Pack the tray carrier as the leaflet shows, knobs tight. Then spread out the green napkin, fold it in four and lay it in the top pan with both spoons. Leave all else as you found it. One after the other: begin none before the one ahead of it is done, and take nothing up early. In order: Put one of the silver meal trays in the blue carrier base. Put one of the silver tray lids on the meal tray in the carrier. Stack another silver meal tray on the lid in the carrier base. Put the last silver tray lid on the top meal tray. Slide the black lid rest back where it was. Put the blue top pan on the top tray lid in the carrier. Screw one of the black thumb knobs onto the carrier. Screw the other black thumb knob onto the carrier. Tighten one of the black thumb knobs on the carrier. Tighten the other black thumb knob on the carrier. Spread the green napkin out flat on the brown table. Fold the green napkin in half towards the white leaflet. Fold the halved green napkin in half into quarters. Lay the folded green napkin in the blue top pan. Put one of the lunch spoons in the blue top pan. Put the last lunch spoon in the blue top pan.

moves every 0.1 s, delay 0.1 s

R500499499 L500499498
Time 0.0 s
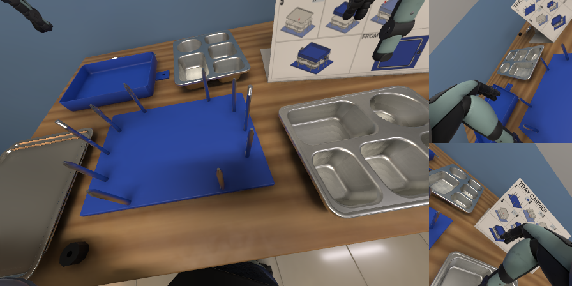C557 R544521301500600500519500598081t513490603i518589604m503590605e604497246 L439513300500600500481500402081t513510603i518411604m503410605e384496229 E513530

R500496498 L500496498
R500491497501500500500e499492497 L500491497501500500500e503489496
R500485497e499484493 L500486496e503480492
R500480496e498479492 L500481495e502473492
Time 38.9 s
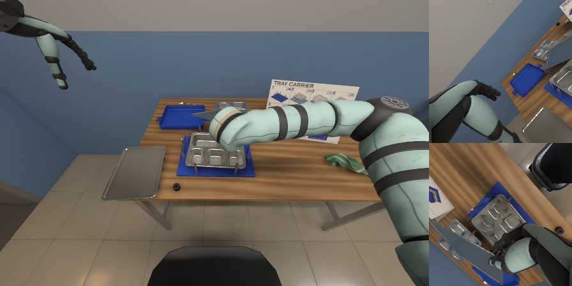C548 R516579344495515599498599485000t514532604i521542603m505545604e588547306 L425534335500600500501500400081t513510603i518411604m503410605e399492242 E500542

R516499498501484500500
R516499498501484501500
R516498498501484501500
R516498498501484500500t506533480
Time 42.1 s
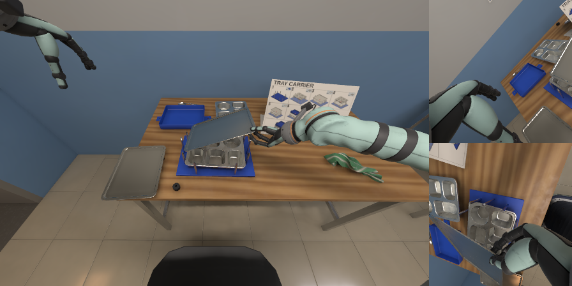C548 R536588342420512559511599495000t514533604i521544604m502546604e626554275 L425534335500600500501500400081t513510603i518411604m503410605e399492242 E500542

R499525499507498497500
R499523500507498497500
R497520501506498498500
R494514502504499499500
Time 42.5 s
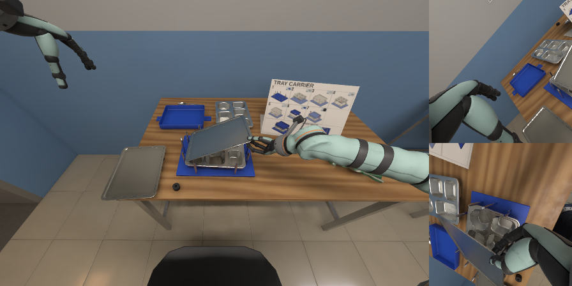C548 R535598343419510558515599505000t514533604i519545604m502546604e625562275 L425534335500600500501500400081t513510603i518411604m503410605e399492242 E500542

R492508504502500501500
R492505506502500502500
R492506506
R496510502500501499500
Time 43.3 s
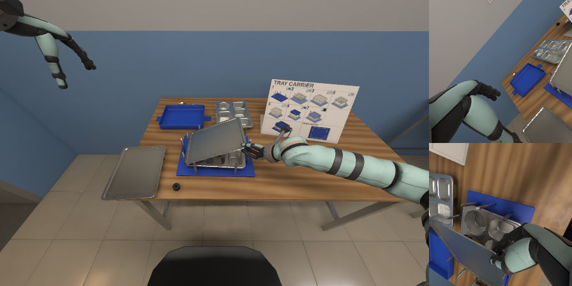C548 R532611345421515559521598503000t514534603i519545604m506546604e621570279 L425534335500600500501500400081t513510603i518411604m503410605e399492242 E500542

R504519495496502494500
R503517496496502493500
R503516496495502493500t504529482m500490495
R502515497493503491500
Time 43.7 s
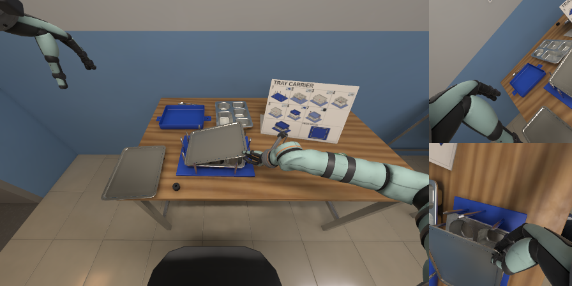C548 R534619343424525560529596497000t512535603i518546604m504547604e620571279 L425534335500600500501500400081t513510603i518411604m503410605e398492242 E500542

R500514498491503489500
R500514498491503487500t503528484i498482491m501489494
R500514498490504486500
R501513498490504487500
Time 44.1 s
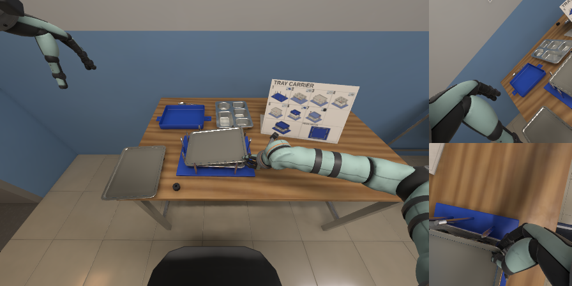C548 R535627342435548559547586481000t513537602i518548605m506547605e613571287 L425534335500600500501500400081t513510603i518411604m503410605e399492242 E500542

R501511498491503488500t502525485i498479489
R501508498494502491500
R500505498496501494500
hold
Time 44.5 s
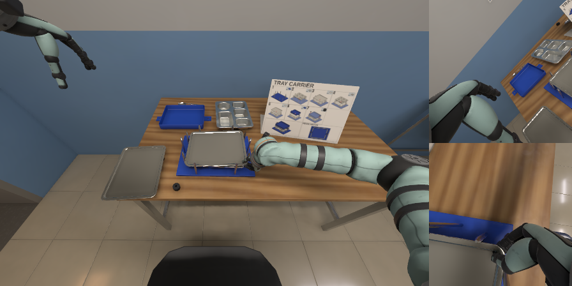C548 R535632342444562555557577471000t514538602i517550606m507548606e608570292 L425534335500600500501500400081t513510603i518411604m503410605e399492242 E500542

R501500499499501498500
R501499499t502523486i499476488m498487492
hold
Rt501518491i499481492m498489494
Rt500507497i500494498m498496498
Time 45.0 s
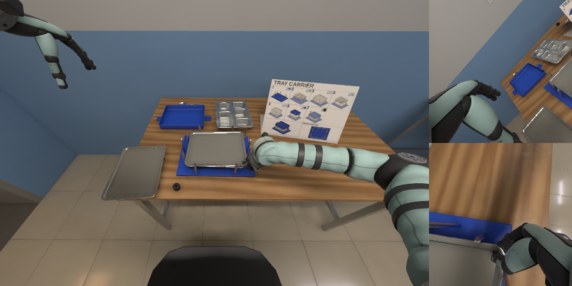C548 R535632342445562555557577470000t514537602i518550606m507548606e607570292 L425534335500600500501500400081t513510603i518411604m503410605e399492242 E500542

R501499499499500498500t500499500i499501500m500501500
R502498499i499501500m501501500
R502497498499500498500t500498500i499501500m501502500
R502498498498500497500t500498500i500501499m500502499
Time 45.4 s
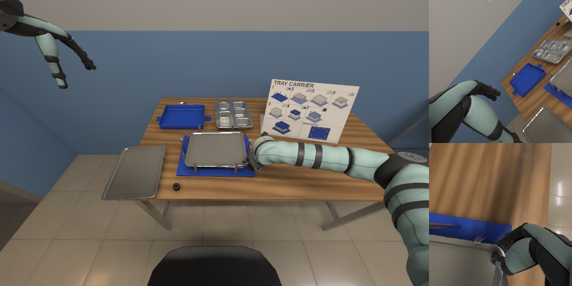C548 R536632341446564555558575469004t514535602i518552606m507550606e607569293 L425534335500600500501500400081t513510603i518411604m503410605e399492242 E500542

R502498498498500497500t500498500i499502499m500503499
R503499497498501497500
R504500496497501496500
R504501496496501495500t500499500i500499500
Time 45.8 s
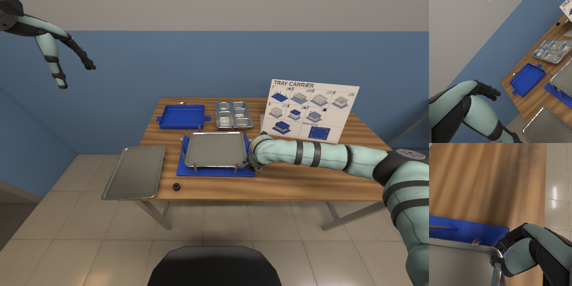C548 R537633340450569553562571466008t514533602i517555605m507553605e606568294 L425534335500600500501500400081t513510603i518411604m503410605e399492242 E500542

R504500496496501495500t499497501m499499500
R506498493497501495500t499496502i500498500
R509494492497501496500t499495502m498499500
R507483493m499500500
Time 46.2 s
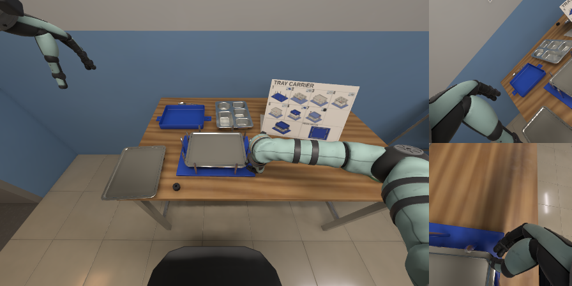C548 R540632338456575549566564462011t513529604i517553605m506552605e606566295 L425534335500600500501500400081t513510603i518411604m503410605e399492242 E500542

R504472496t500497501m498500500
R501463498
R500457499
R500456500
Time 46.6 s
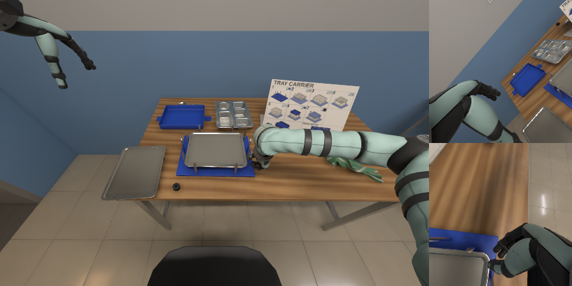C548 R541618337456575549566564461013t513527604i517553605m504552605e608555295 L425534335500600500501500400081t513510603i518411604m503410605e399492242 E500542

R500459500
R500469499
R500480499
R501490499
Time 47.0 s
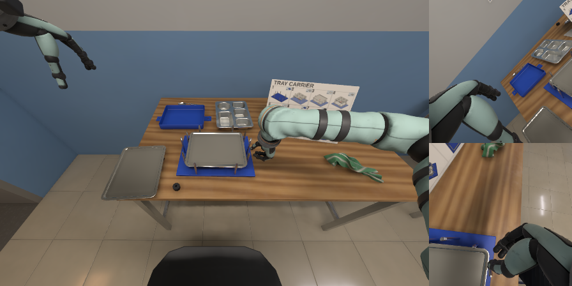C548 R541604337456575549567564461013t513527605i517553605m504552605e609547295 L425534335500600500501500400081t513510603i518411604m503410605e399492242 E500542

hold
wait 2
R500498499
hold
B501498506
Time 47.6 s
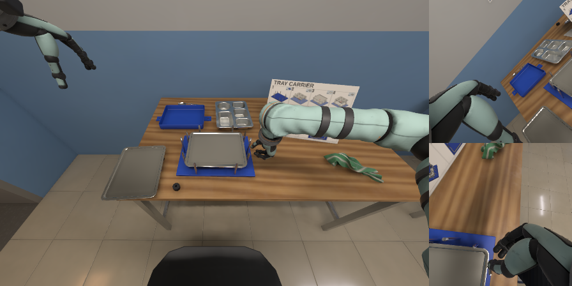C548 R541603337456575549567564461013t513527605i517553605m504552605e609546295 L425534335500600500501500400081t513510603i518411604m503410605e399492242 E500542

R500499499 B503494517
B506489529
B508485540
B510481550
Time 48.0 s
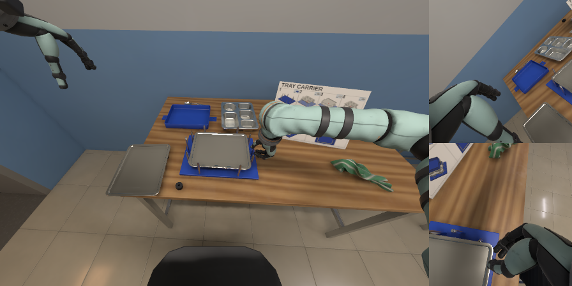C548 R541603338456575549567564461013t513527605i517553605m504552605e609546296 L425534335500600500501500400081t513510603i518411604m503410605e400492242 E500542

B511478559
B513476566
B515474571
B515473574
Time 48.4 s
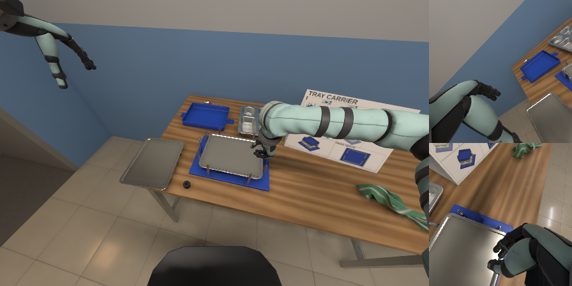C548 R541603338456575549567564461013t513527605i517553605m504552605e608546296 L425534335500600500501500400081t513510603i518411604m503410605e399492242 E500542

B515473576
B515473575
B515474572
B514476567
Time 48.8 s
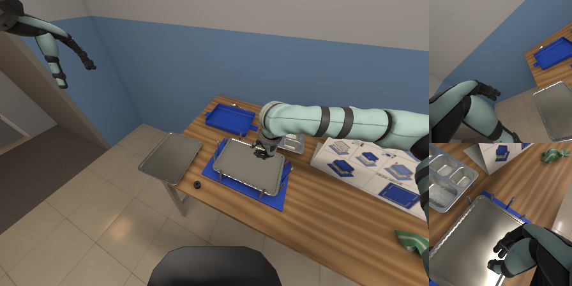C548 R541604337456575549566564461013t513527605i517553605m504552605e608546295 L425534335500600500501500400081t513510603i518411604m503410605e398492242 E500542

B512478561
B510481553
B509484543
B506488532
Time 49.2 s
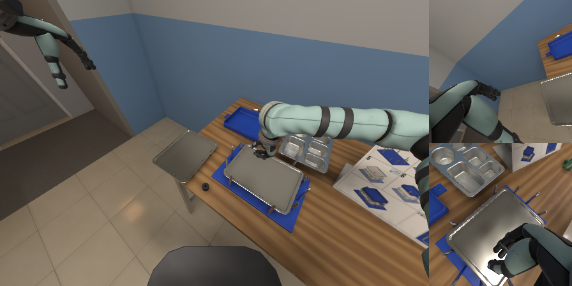C548 R541604337456575549566564461013t513527605i517553605m504552605e608546295 L425534335500600500501500400081t513510603i518411604m503410605e398492242 E500542

B504492520
B502497509
hold
hold
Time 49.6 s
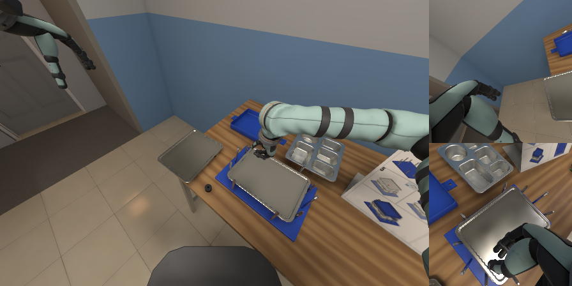C548 R541604337456575549566564461013t513527605i517553605m504552605e608546295 L425534335500600500501500400081t513510603i518411604m503410605e398492241 E500542

hold
hold
hold
hold
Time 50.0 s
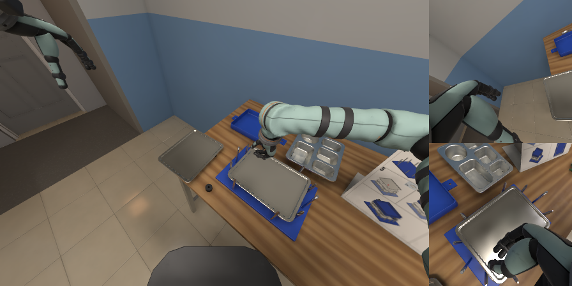C548 R541604337456575549567564461013t513527605i517553605m504552605e609546295 L425534335500600500501500400081t513510603i518411604m503410605e399492242 E500542

hold
hold
E499500
E483497
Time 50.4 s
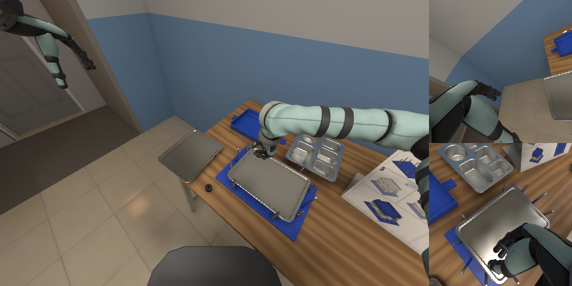C548 R541604337456575549567564461013t513527605i517553605m504552605e608546295 L425534335500600500501500400081t513510603i518411604m503410605e399492242 E500542

E455492
E425486
E409483
E414484
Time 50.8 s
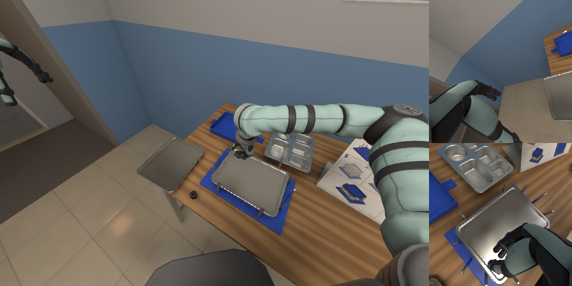C545 R512604343445575536574564480013t513527605i517553605m504552605e588547319 L401535310500600500527500404081t513510603i518411604m503410605e399493214 E485539

E440489
hold
hold
hold
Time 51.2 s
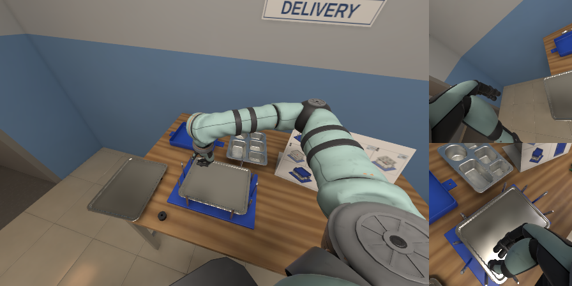C542 R489605342439575524577564495013t513527605i517553605m504552605e569548334 L386535287500600500546500411081t513510603i518411604m503410605e405494193 E473537

hold
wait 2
R502499501499502500500t500498500i500501500m500502500
R504499503498505500500t500493500i500507500m500507500
R508499505497509500500t500487500i500512500m500512500
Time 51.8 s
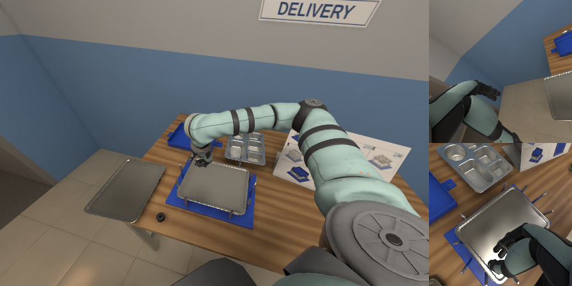C542 R489605342439576525577564493015t513526605i517553605m504553605e569548334 L386536287500600500546500411081t513510603i518411604m503410605e405494192 E473537

R511499508496513499500t500486500i500513500m500513500
R512500510495516499500
R513500511494517499500t500495500
R513500511494517499500
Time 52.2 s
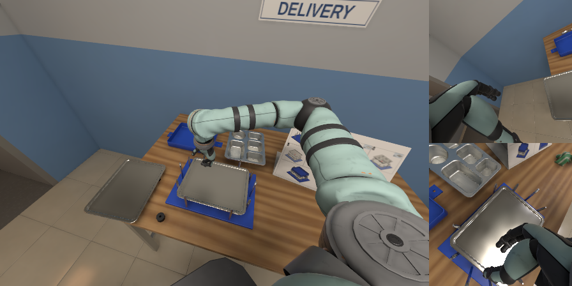C542 R494606346446578531574562473042t513512605i517567605m504567605e570546334 L386535287500600500546500411081t513510603i518411604m503410605e405494192 E473537

R513500511494517499500
R513500511494517499500
R513500511495517499500
R513500512495517499500
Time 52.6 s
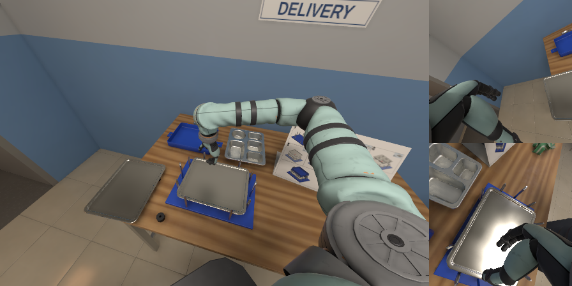C542 R500607352456582537564557449044t513511605i517567605m504567605e572545333 L386536287500600500546500411081t513510603i518411604m503410605e405494192 E473537

R513500512494517499500
R513500511494517499500
R513499511494517499500
R512499512494517499500
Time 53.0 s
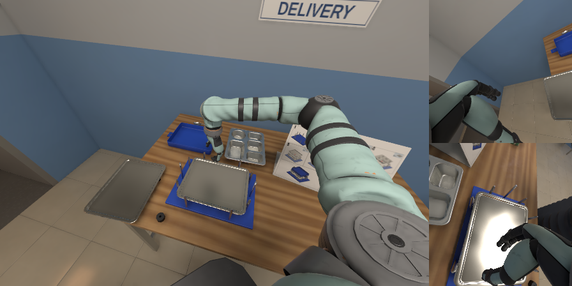C542 R506607358468586539549550429044t513511605i517567605m504567605e573544333 L386535287500600500546500411081t513510603i518411604m503410605e405494192 E473537

R512500512495517499500
R513500512495517498500
R513500512494517498500
R513500511494517499500
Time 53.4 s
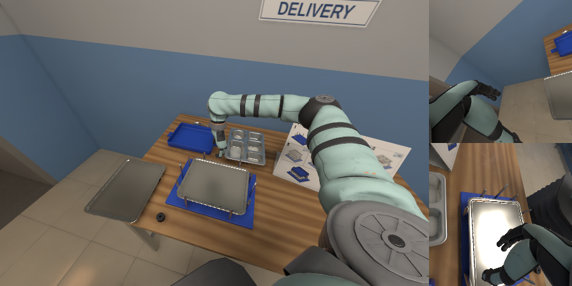C542 R511608363479590538532543416044t513511605i517567605m504567605e573544333 L386535287500600500546500411081t513510603i518411604m503410605e405494192 E473537

R513500511495518499500
R513500512495518500500
R513500513495517500500
R513500512496517501500
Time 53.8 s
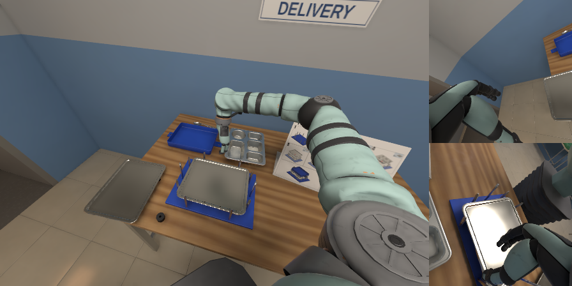C542 R517609369491594533504534406044t513511605i517567605m504567605e573545333 L386535287500600500546500411081t513510603i518411604m503410605e405494192 E473537

R514500512497518501500
R514500512498518502500
R514500512498517503500
R514500512499517503500e504499499
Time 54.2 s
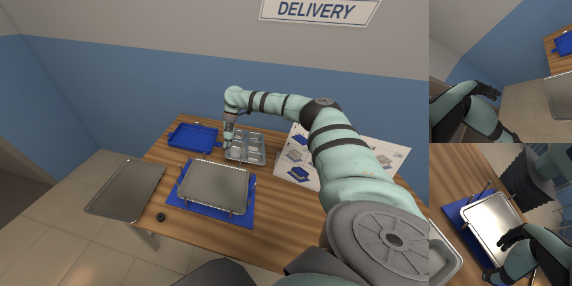C542 R523610375497595530478529407044t513511605i517567605m504567605e576546332 L386535287500600500546500411081t513510603i518411604m503410605e405494192 E473537

R514500512500518504500
R514500512501518505500
R513500511501517505500
R514500511501517505500
